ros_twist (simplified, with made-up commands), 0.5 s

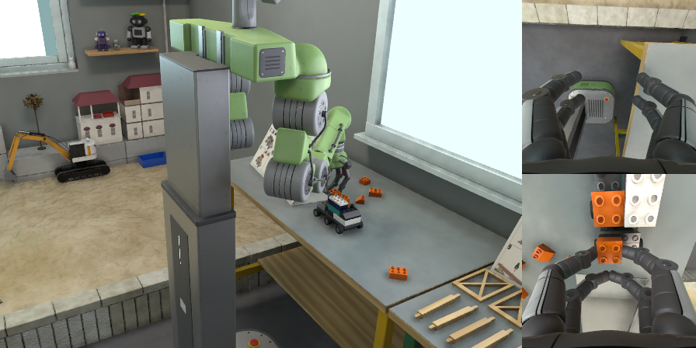R 400 50 89, 1 0 -100, -100 3 -1, 25, tips 18 -19 146, 18 22 146, -18 5 141, -18 -5 141. L 147 593 59, 0 0 -100, 100 1 0, 72, tips 18 44 147, 18 -44 146, -18 -43 147, -18 43 147. Base. Camera -559 -1125 798, 46 79 -40, 87 -49 2

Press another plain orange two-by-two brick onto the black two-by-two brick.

right_twist: {linear: {x: 0.001, y: 0.000, z: 0.008}, angular: {x: 0.00, y: 0.00, z: 0.00}}
right_gripper: {position: 0.010}
right_thumb: {thumb_x: 0.000, thumb_y: -0.025, thumb_z: 0.014}
right_index: {index_x: 0.000, index_y: 0.035, index_z: 0.025}
right_middle: {middle_x: 0.000, middle_y: 0.019, middle_z: 0.012}
right_ring: {ring_x: 0.000, ring_y: -0.019, ring_z: 0.012}
left_twist: {linear: {x: -0.001, y: 0.000, z: 0.000}, angular: {x: 0.00, y: 0.00, z: 0.00}}
left_gripper: {position: 0.072}
left_thumb: {thumb_x: 0.000, thumb_y: 0.000, thumb_z: 0.000}
left_index: {index_x: 0.000, index_y: 0.000, index_z: 0.000}
left_middle: {middle_x: 0.000, middle_y: 0.000, middle_z: 0.000}
left_ring: {ring_x: 0.000, ring_y: 0.000, ring_z: 0.000}
cmd_vel: {linear: {x: 0.000, y: 0.000}, angular: {z: 0.000}}
